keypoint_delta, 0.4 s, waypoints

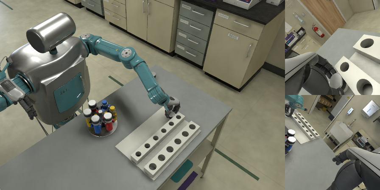R -463 694 625, 0 100 0, 82 0 -57, 96, tips 15 -12 123, 21 106 124, 4 106 125. L 162 972 842, 0 100 0, -77 0 -64, 38, tips 15 -20 124, 21 -73 125, 5 -71 125. Base. Camera 1016, 0 70 71, 100 -1 0

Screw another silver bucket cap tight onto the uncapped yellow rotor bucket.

R500500500t500500500i500500500 L500503500513500511485500488t501485498i500511498m500506499 B500500500
